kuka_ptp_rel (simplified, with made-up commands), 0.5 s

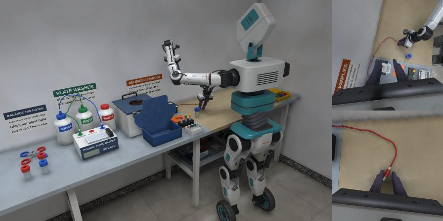R joints 83 -17 -116 64 -113 64 97, 508 135 17, 42 1 -91, -6 -100 -4, 30. L joints 84 52 -42 74 89 -114 141, 528 359 358, 18 -32 -93, -88 -48 0, 40. Torso joints 394. Base. Camera -1161 1104 857, 85 -32 -41, -37 -93 -4

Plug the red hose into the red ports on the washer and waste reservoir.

R: PTP_REL {A1 1.90, A2 0.39, A3 0.92, A4 1.33, A5 0.50, A6 1.13, A7 -0.47}
R: GRIP(0.5)
L: PTP_REL {A1 -0.02, A2 0.06, A3 0.03, A4 0.14, A5 0.05, A6 -0.01, A7 0.09}
